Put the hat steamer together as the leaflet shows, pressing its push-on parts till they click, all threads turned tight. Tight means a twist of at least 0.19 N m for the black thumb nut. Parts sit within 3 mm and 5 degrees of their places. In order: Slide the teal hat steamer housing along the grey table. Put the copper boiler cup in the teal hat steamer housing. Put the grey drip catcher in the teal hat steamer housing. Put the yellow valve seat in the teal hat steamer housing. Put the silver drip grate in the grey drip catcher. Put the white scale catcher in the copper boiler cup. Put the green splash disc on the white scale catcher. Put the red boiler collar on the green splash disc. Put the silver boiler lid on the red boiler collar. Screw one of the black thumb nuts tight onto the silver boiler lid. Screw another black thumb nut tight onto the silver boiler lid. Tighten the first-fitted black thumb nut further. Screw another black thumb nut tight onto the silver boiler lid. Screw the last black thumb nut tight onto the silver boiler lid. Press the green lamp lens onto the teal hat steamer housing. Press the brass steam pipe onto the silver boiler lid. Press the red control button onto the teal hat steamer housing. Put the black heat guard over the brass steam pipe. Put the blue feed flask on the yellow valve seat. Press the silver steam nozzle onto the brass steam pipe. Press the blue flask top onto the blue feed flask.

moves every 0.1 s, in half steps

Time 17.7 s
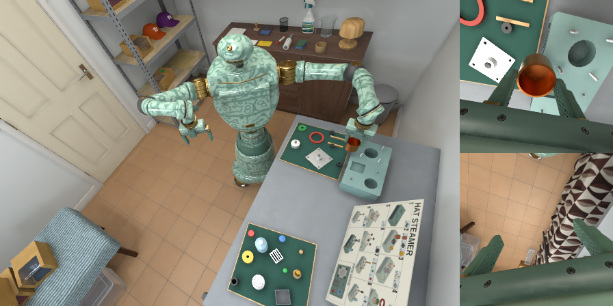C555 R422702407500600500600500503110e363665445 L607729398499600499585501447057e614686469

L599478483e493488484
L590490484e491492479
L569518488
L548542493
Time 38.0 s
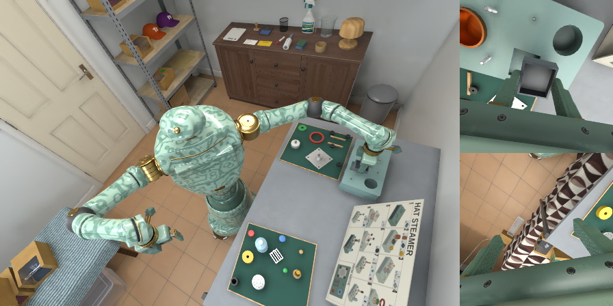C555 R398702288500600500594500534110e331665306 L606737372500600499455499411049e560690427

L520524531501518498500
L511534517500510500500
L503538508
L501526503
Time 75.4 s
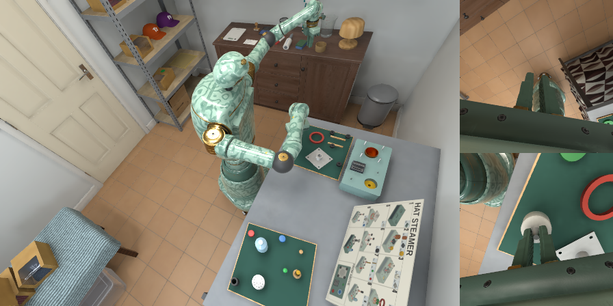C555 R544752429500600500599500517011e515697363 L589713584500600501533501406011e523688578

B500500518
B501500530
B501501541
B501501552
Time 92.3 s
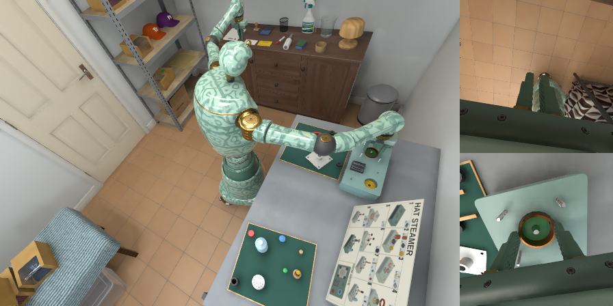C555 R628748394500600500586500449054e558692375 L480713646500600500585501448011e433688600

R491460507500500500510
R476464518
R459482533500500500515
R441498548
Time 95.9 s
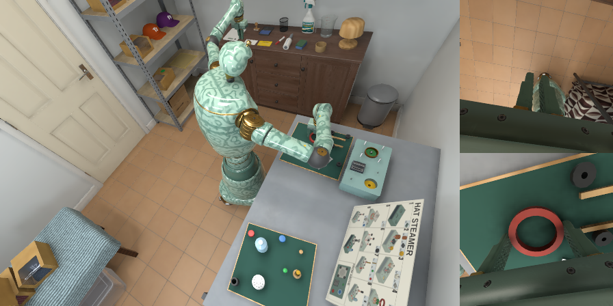C555 R575767437500600500586499448079e553706369 L480713646500600500585501448011e433688600

R501474498
R504448495
R517432483
R535428471
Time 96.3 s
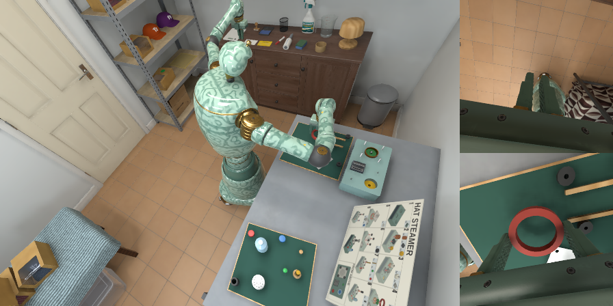C555 R578755435501600500586499449079e553701368 L480713646500600500585500448011e433688600

R554436455
R568448443
R576456438
R577462436
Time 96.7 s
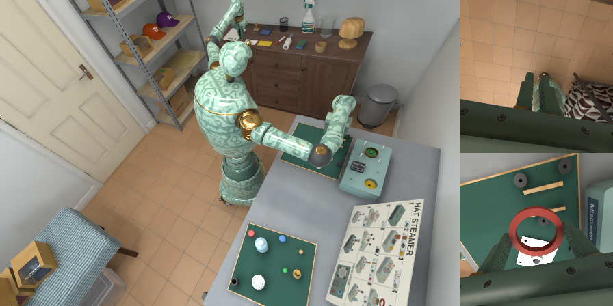C555 R593744423500600500586500449079e552694364 L480713646500600500585501448011e433688600

R578466434
R580472433
R583480432
R583488432
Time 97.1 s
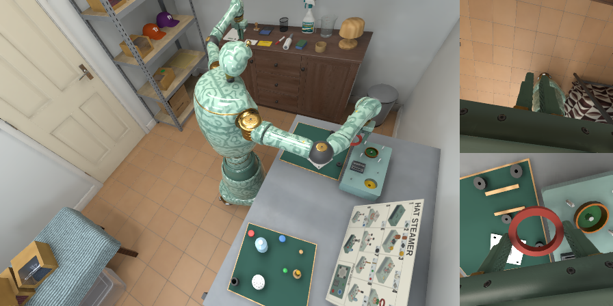C555 R611739408499600501586501448079e552690365 L480713646500600501585501448011e433688600

R582492433
R579498435
R564508448
R544522464
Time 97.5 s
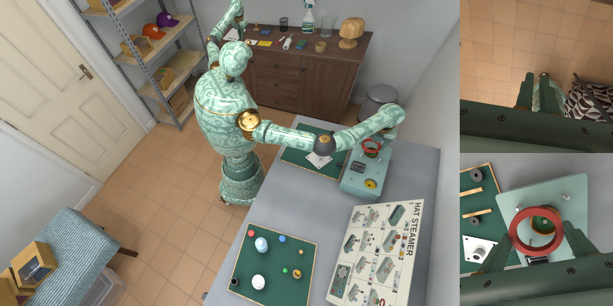C555 R626739395499600501586501448079e557688372 L480713646500600501585501448011e433688600

R525534480
R509542493
R501528498
hold
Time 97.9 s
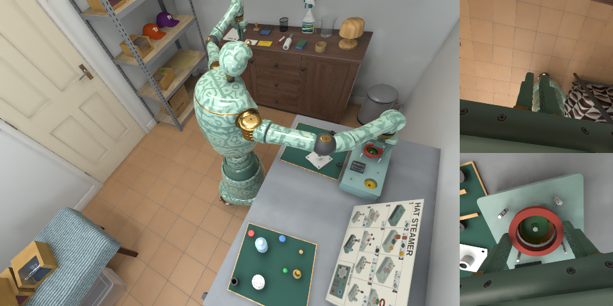C555 R628746393500600500586500448079e558691375 L480713646500600501585501448011e433688600

hold
R498504499
R498506499
R498506499
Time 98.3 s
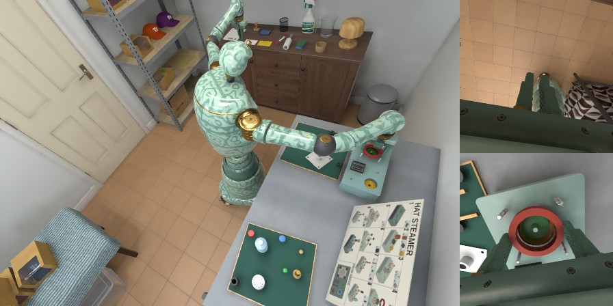C555 R628747394500600500586500448079e558692375 L480713646500600500585501448011e433688600

R498506499
R498508499
R500508500
R500504500
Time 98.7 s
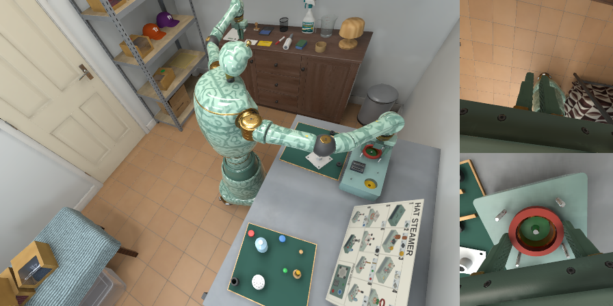C555 R628748393500600500586500448079e558693375 L480713646500600500585501448011e433688600

hold
hold
R498504499
R500508500
R500508500
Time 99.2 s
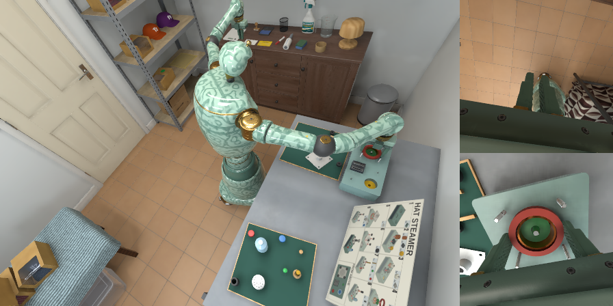C555 R628749394500600500586500448079e558693375 L480713646500600500585501448011e433688600

R498506499500500500510
R498502499500500500508
hold
hold
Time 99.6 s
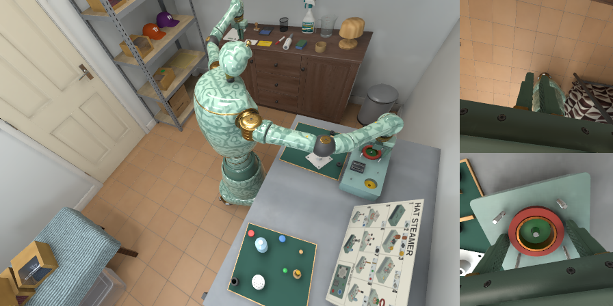C555 R628750393500600500586500448089e558694375 L480713646500600500585501448011e433688600

R500496500
R497476501
R491454501500500500496
R473452502
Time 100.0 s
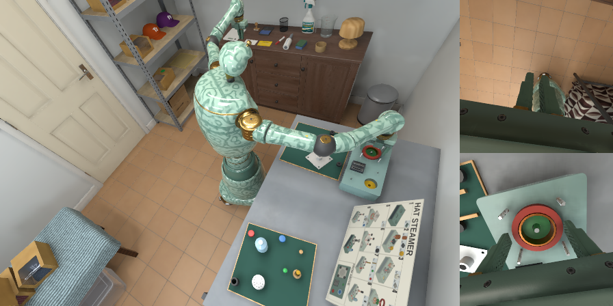C555 R627745394500600500586500448083e557691374 L480713646500600500585501448011e433688600

R452462507500500500494
R427472512
R406482515500500500493
R397490515
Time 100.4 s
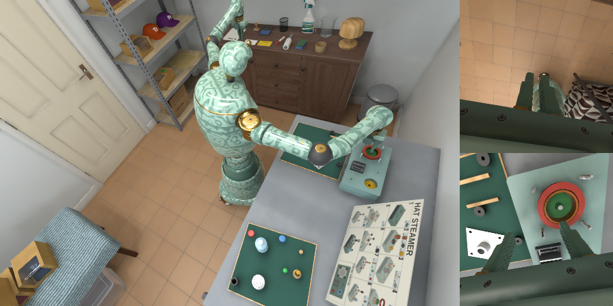C555 R612739396501600499586499448070e549689361 L480713646500600500585501448011e433688600

R395498517501500503493
R396510517
R397520515501500503493
R397528515
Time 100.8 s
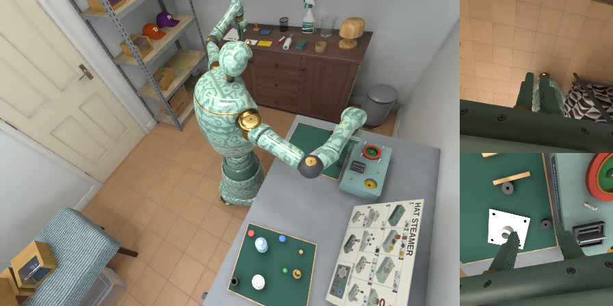C555 R590741400501600499586499448056e538690349 L480713646500600500585501448011e433688600

R404532516501500503496
R417536515
R435540511
R461544506
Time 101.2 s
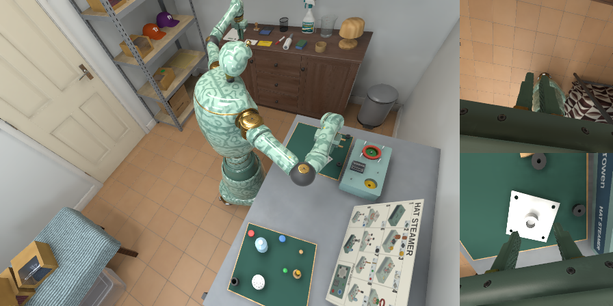C555 R572749403501600499586499449052e531692344 L480713646500600500585500448011e433688600

R484542502
R496526500
hold
hold
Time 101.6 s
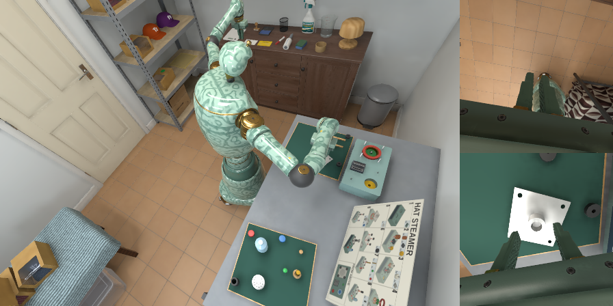C555 R570755403500600500586500449052e530693344 L480713646500600500585501448011e433688600

hold
R500518500500500500496
R501536498
R501542498
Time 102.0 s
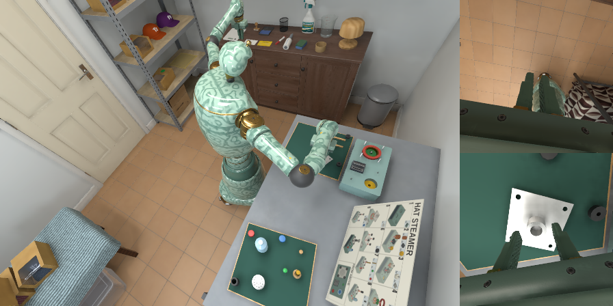C555 R571760403500600499586500449048e531694344 L480713646500600500585501448011e433688600

R500534500
R497524501
R498514499
hold
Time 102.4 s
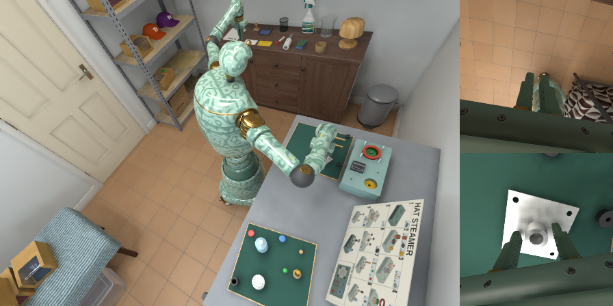C555 R571765403500600499586500449048e531696344 L480713646500600500585501448011e433688600

R500500500
R500498500500500500477
hold
R500500500
hold
R500500500500500500492
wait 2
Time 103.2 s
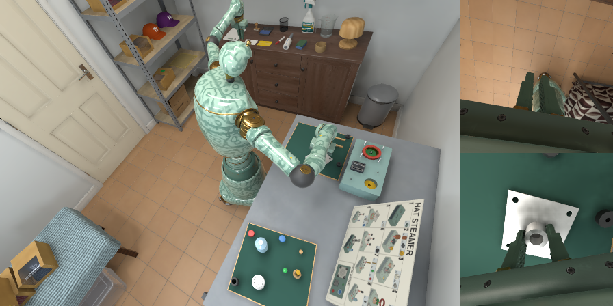C555 R571765403500600499586500449031e531696344 L480713646500600500585501448011e433688600

R500478500
R503454499
R517432496500496500500
R535422494500492500500
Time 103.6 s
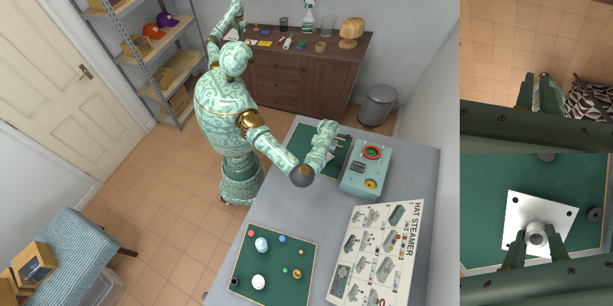C555 R572756403500600500586500450031e531694344 L480713646500600501585501448011e433688600

R555428491500486500500
R573440488500482500500
R582444487500480500500
R585450486499480497500
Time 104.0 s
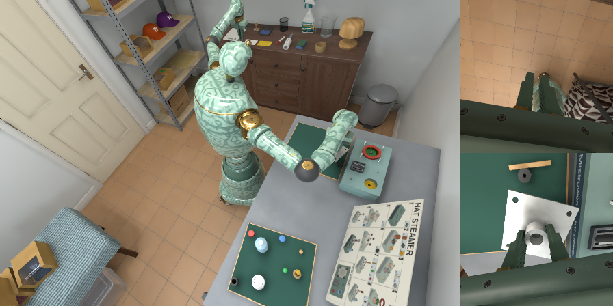C555 R587742400499600500592501461031e537691349 L480713646500600501585501448011e433688600

R588456485499480497500
R589462486498480499500
R594468485498478499500
R595476483499478497500
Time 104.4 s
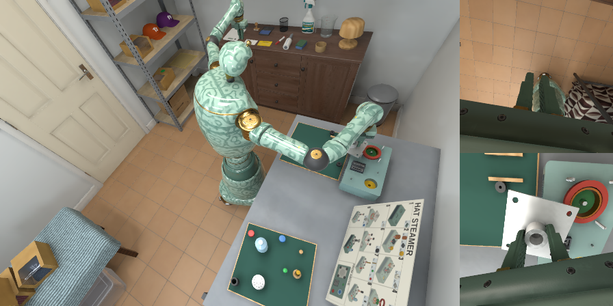C555 R607733397499600500597501476031e547688358 L480713646500600501585501448011e433688600

R592482485501478498500
R588490485499480497500
R569504488499484497500
R544518492499488497500
